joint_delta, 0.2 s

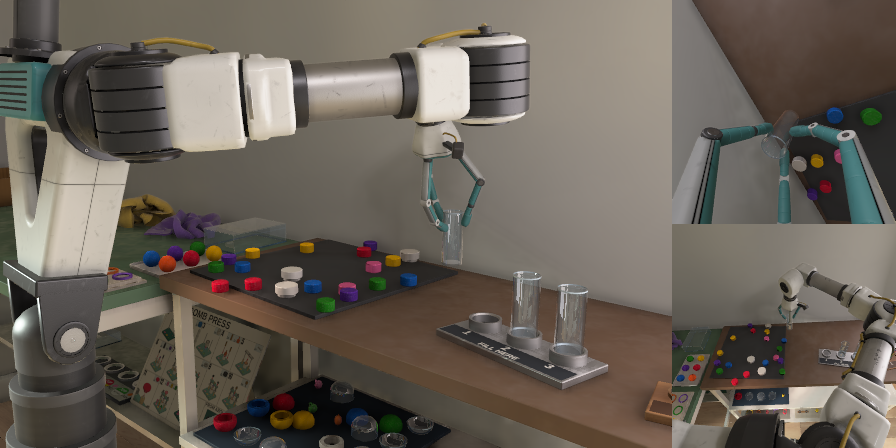R joints 101 37 -90 84 -99 79 102, 694 -109 119, 33 5 -94, -57 80 -16, 33, tips 0 -26 199, 14 9 197, -23 14 199. Torso joints 270. Base. Camera -294 -916 388, 64 73 -21, 75 -66 0

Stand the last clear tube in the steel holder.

R506620505628501509507485t500506499i499499500m507491497 B500500500
